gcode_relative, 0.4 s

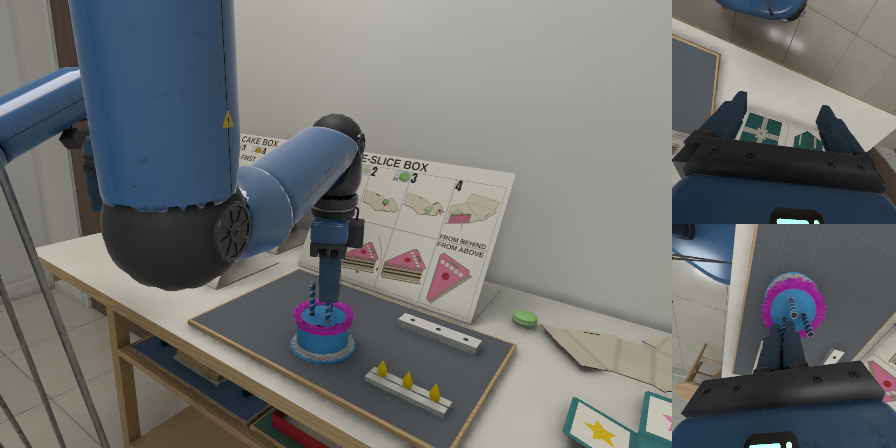R 400 -199 116, 0 0 -100, 95 30 0, 8. L 392 211 187, 0 0 -100, 0 100 0, 94. Base. Camera -149 -434 413, 88 37 -30, 40 -92 4

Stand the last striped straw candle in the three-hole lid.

T1 G91 G1 X-0.1 Y0.0 Z-1.8 A0.0 B0.0 C0.0 S18.5
